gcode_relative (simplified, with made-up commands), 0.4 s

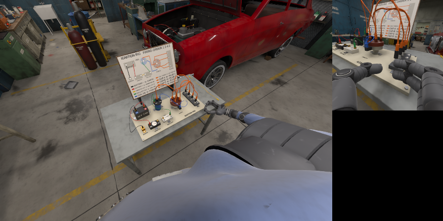R 582 -673 907, 81 58 -13, 58 -81 1, 23, tips 0 -23 159, 15 22 160, -15 22 160. Base. Camera 120 -44 1722, 56 -26 -79, -43 -90 -1

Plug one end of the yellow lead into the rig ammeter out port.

G91 G1 X17.8 Y-39.8 Z-10.0 A-0.4 B4.9 C6.2 S23.3
